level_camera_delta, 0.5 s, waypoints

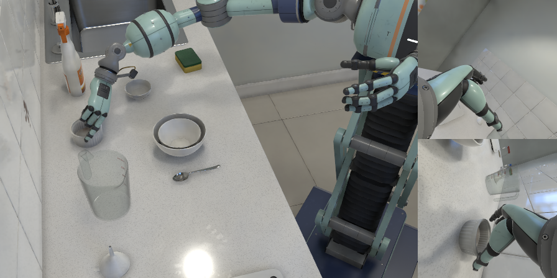R -354 966 1048, -61 78 -13, 20 -1 -98, 72, tips 15 -12 123, 15 105 123, 6 43 74, -10 40 66. L 261 581 757, -98 17 14, 17 14 98, 96, tips 15 12 123, 21 -106 124, 4 -106 125, -13 -107 122. Camera 1018, 0 70 72, 100 1 0

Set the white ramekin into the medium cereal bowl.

R499501500500500500486t500510502i500489502m500500500r500500500 L500500500
